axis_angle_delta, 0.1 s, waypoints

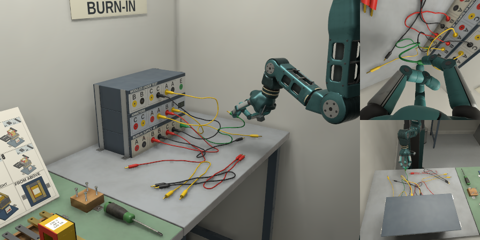R 421 -92 1000, 79 -1 -61, 61 2 79, 19, tips 0 30 106, 11 6 150, -10 6 149. Base. Camera -145 1079 1441, 55 -77 -34, -82 -58 -1

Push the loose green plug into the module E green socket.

position: 2.9 -6.6 2.4; rotation: -0.50 -0.22 -0.84 7.6; gripper: 1.9; thumb: 0.0 0.0 0.1; index: -2.1 -1.2 -1.6; middle: 2.1 -1.2 -1.6
base: 0.0 0.0 0.0
